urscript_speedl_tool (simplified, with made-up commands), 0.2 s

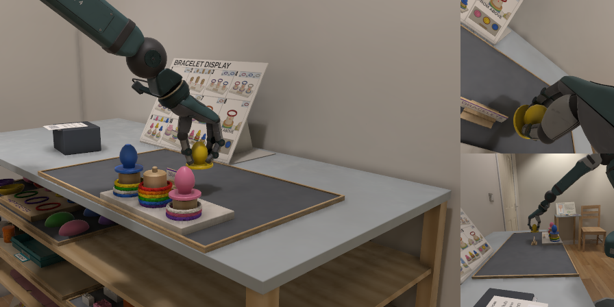R -62 245 1019, 1 100 0, 88 -1 47, 22, tips 15 25 124, 24 62 125, 6 61 125. Base. Camera 1135, 0 23 97, 100 0 0

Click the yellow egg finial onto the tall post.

speedl(in_tool([-0.080, -0.174, -0.084, 0.01, 0.02, 0.16]), a=5)
rq_move(237)
set_thumb([-0.001, 0.016, -0.010])
set_index([0.000, -0.005, -0.005])
set_middle([0.000, -0.005, -0.005])
set_base([0.000, 0.000, 0.00])
